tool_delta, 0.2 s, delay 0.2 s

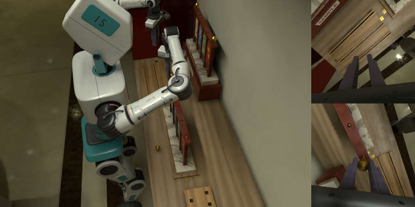R 35 945 1001, 0 100 -1, -91 0 41, 27. L -50 917 1259, 0 100 0, -43 0 -90, 22. Base. Camera 2029, -4 76 65, 100 6 0

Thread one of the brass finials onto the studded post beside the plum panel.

R510500507500500500474 L500500500 B500500500
